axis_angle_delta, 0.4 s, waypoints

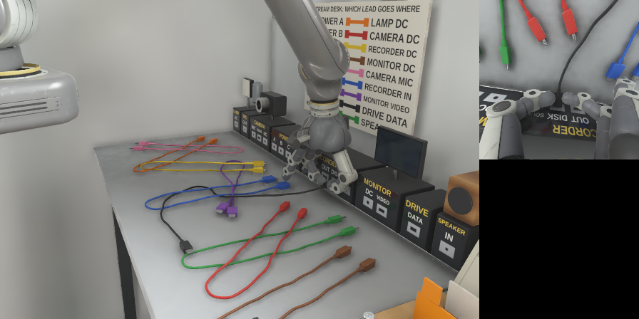R 605 -302 892, 14 -1 -99, 15 99 1, 10, tips 0 -19 157, 30 108 170, 0 15 160, -30 105 172. Base. Camera -112 -824 1267, 62 71 -34, 75 -66 0

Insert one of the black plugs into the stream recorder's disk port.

position: 1.0 -0.3 0.1; rotation: 0.04 0.04 1.00 1.4; gripper: 0.0; thumb: 0.0 1.2 -0.6; index: 0.0 0.1 0.0; middle: 0.0 -2.2 -1.3; ring: 0.0 0.3 -0.2
base: 0.0 0.0 0.0
